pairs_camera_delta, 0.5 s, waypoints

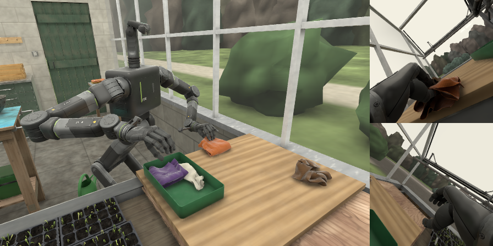R -63 98 725, 65 76 -6, 60 -56 -58, 50, tips 15 15 125, 21 79 125, 4 79 126, -12 80 122, -28 81 110. L 147 93 1282, 49 73 -47, -26 64 72, 0, tips 15 -33 125, 21 -47 125, 4 -47 126, -12 -47 122, -28 -90 109. Base. Camera 1379, -4 -93 -36

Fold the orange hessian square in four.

R: position x=+0 y=+0 z=+0 rotation rx=-0.1 ry=-0.4 rz=-0.2 grip=+1 thumb thumb_x=+0 thumb_y=+0 thumb_z=+0 index index_x=+0 index_y=+0 index_z=+0 middle middle_x=+0 middle_y=+0 middle_z=+0 ring ring_x=+0 ring_y=+0 ring_z=+0 little little_x=+0 little_y=+0 little_z=+0 | L: position x=-2 y=+9 z=+8 rotation rx=+0.1 ry=+0.0 rz=+0.1 thumb thumb_x=+1 thumb_y=-15 thumb_z=-4 index index_x=-1 index_y=+7 index_z=-3 middle middle_x=+0 middle_y=+3 middle_z=-2 ring ring_x=+0 ring_y=+0 ring_z=+0 little little_x=+0 little_y=+0 little_z=+0 | base forward=+0 left=+0 turn_left=+0.0
